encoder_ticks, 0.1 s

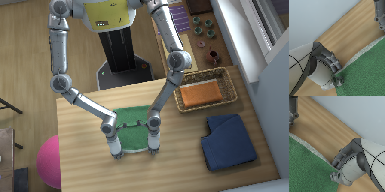R joints 56 25 -78 65 29 -49 74, 772 -87 17, -1 2 -100, 100 2 -1, 16, tips 16 34 134, 25 66 135, 6 66 135, -11 67 131. L joints 71 28 -109 64 38 -30 89, 782 102 17, 0 -2 -100, -99 14 0, 20, tips 16 -33 134, 25 -69 135, 7 -69 135, -11 -66 131. Torso joints 822. Base. Camera 1072 62 1534, -38 4 -92, 18 98 -4
2685,2328,1158,2786,2374,1490,2891,16,16,34,134,25,66,135,6,66,135,-11,67,131,2851,2367,804,2781,2476,1708,3064,20,16,-33,134,25,-69,135,7,-69,135,-11,-66,131,822,0,0,2048

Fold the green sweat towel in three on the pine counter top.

2681,2328,1158,2789,2367,1490,2896,10,16,37,134,25,63,135,6,62,135,-11,63,131,2845,2369,807,2785,2464,1705,3070,13,17,-37,134,25,-64,135,7,-65,135,-11,-64,131,822,0,0,2048
